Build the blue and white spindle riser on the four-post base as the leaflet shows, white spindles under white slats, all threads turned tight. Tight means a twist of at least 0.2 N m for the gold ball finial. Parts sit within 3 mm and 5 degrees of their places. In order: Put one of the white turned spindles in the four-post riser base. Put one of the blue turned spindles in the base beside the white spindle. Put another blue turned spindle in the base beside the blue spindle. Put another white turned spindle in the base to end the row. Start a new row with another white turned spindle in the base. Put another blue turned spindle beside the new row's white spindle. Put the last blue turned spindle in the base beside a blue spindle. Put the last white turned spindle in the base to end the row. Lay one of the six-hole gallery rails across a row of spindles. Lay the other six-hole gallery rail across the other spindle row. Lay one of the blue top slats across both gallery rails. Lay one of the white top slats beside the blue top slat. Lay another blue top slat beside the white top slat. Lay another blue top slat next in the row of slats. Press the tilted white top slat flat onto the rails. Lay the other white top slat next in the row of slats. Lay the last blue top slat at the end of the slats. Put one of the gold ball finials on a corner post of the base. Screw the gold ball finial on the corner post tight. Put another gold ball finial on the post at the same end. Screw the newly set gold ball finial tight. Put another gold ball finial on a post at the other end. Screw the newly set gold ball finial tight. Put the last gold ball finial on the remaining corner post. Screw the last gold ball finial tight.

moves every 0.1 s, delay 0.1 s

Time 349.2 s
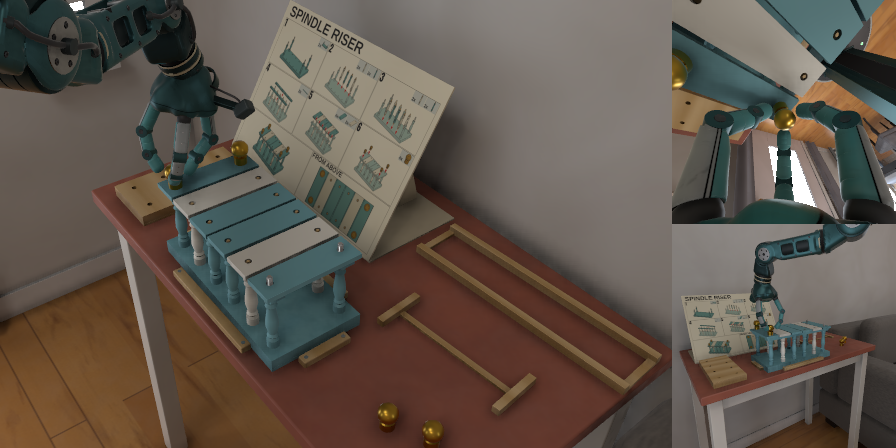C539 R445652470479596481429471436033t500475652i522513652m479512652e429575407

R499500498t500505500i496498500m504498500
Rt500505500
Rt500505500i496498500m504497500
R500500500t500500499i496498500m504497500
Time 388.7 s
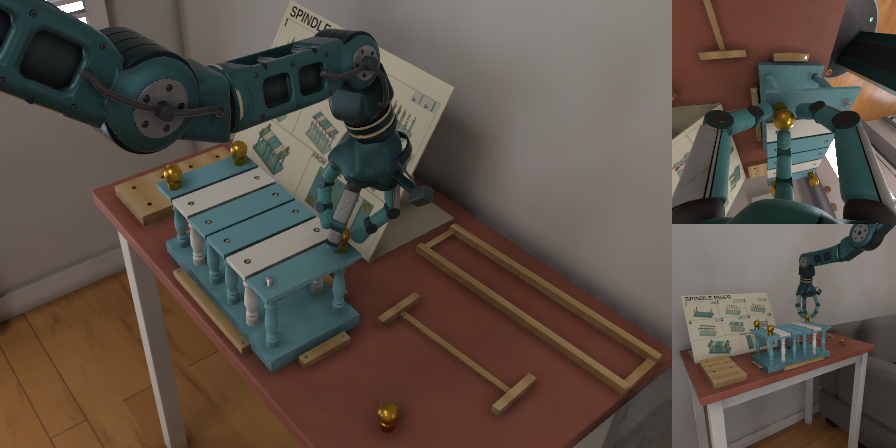C539 R506651433473596495406472483033t500475653i521512652m478513653e459577388

hold
hold
R500501500
hold
hold
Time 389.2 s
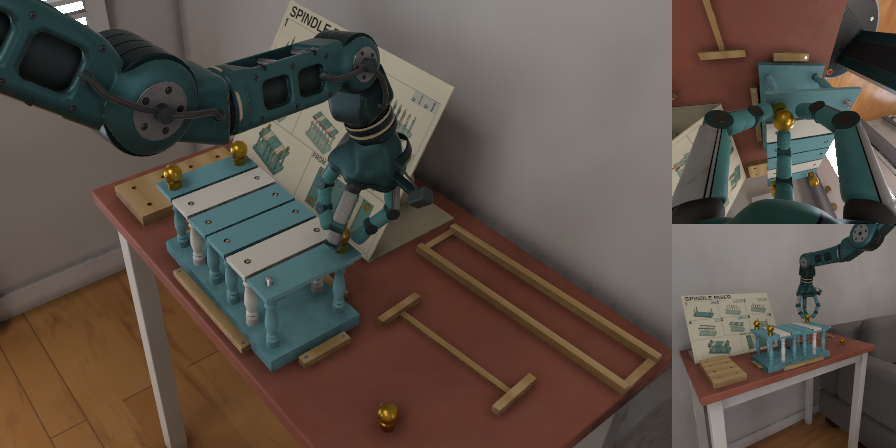C539 R506652433472596495406472483033t500475653i521512652m478513653e459577388

R499500500
hold
hold
Rt500505500i496498500m505497500
hold
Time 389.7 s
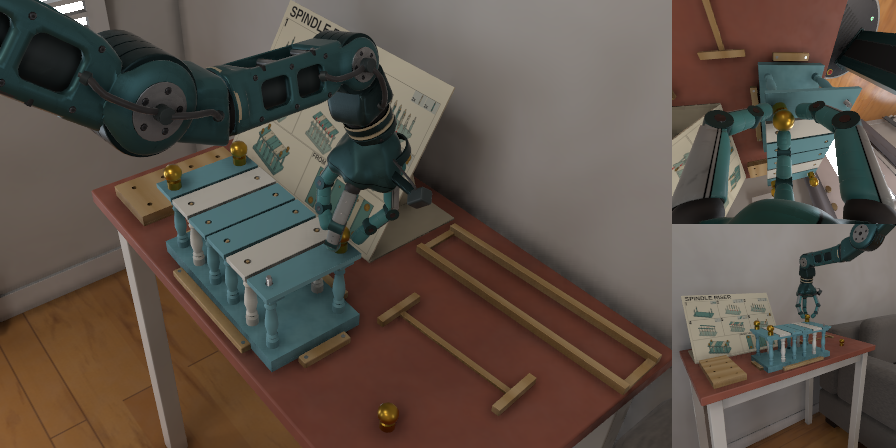C539 R505652433472596495406472483032t500476653i521512652m479512653e459577388

R500499500t500505500i496498500m505497500
Rt500501500i496498500m505497500
R499500500500501500500i496498500m501499499
R499500500500505500500t500504499i497498499m504497498
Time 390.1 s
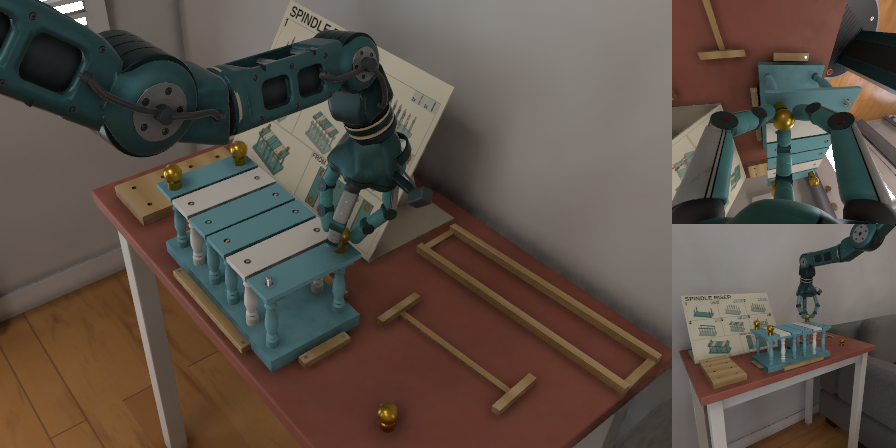C539 R505652433472596495406472483025t500478653i518510653m483510654e459578388

R500500499500523500500t500509497i492496496m509495495
R500500498500544500500t500510496i491495495m511493495
R499500498500555500500t500510495i490494494m511493494
R498500498499557500500i491494495
